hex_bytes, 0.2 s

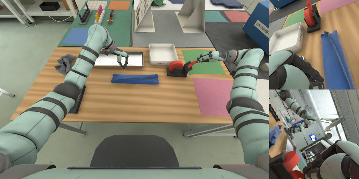R 365 405 432, -57 74 36, -78 -62 5, 0, tips 12 35 105, 20 39 104, 3 40 106. L -66 438 415, 0 95 -31, -90 -13 -41, 0, tips 13 -35 104, 18 -43 105, 4 -41 105. Base. Head 0 52. Camera 1348, 0 86 51, 100 0 0

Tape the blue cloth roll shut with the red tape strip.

808852814800800800FFF8008008008008008008037F37F7800800800800800800FFF800800800800800800800800800800800800800800
